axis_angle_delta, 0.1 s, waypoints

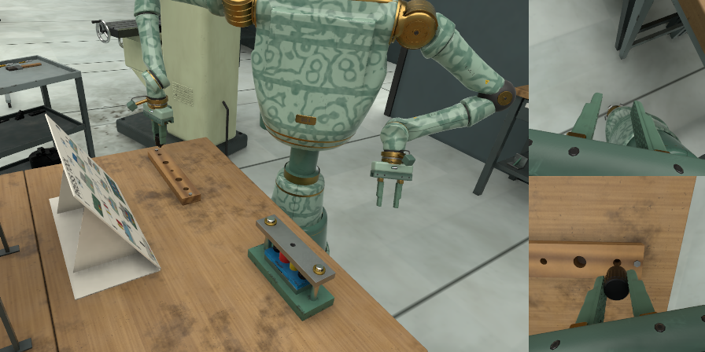R 80 -497 89, 0 0 -100, -50 -86 0, 27. L 171 279 65, 46 9 -88, 17 -99 -1, 39. Base. Camera 1174 89 699, -84 -16 -52, -23 97 8

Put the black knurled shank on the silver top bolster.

right position: 0.0 0.1 0.0; rotation: -0.70 0.13 0.70 0.6; gripper: 2.4
left position: 0.0 0.0 0.0; rotation: 0.08 0.66 -0.75 0.4
base: 0.0 0.0 0.0
